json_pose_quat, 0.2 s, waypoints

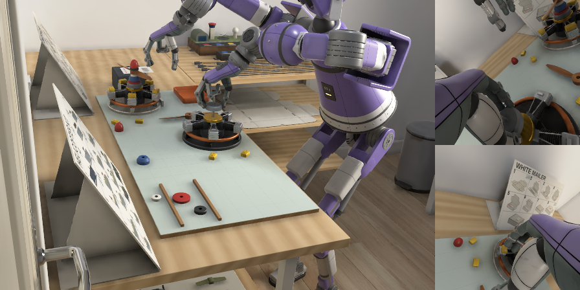R 583 -219 214, 0 0 -100, 50 -87 0, 66, tips 15 6 125, 23 88 126, 6 87 125, -10 40 66. L 502 -56 124, 4 0 -100, -86 50 -3, 41, tips 15 -18 124, 24 -73 125, 6 -76 125, -10 -43 56. Base. Camera 1420 1081 675, -58 -70 -43, -79 62 6
{"right": {"position": [0.583, -0.219, 0.214], "rotation": [0.000, -0.966, -0.259, -0.002], "gripper": 0.066, "thumb": [0.015, 0.006, 0.125], "index": [0.023, 0.088, 0.126], "middle": [0.006, 0.087, 0.125], "ring": [-0.010, 0.040, 0.066]}, "left": {"position": [0.502, -0.056, 0.124], "rotation": [0.018, -0.499, 0.866, -0.008], "gripper": 0.041, "thumb": [0.015, -0.018, 0.124], "index": [0.024, -0.073, 0.125], "middle": [0.006, -0.076, 0.125], "ring": [-0.010, -0.043, 0.056]}, "base": [0.000, 0.000, 0.000]}

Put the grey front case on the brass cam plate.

{"right": {"gripper": 0.067, "thumb": [0.015, 0.005, 0.125]}, "left": {"position": [0.502, -0.056, 0.103], "rotation": [0.018, -0.499, 0.866, -0.009], "gripper": 0.027, "thumb": [0.015, -0.038, 0.120], "index": [0.022, -0.064, 0.123], "middle": [0.006, -0.065, 0.122]}}
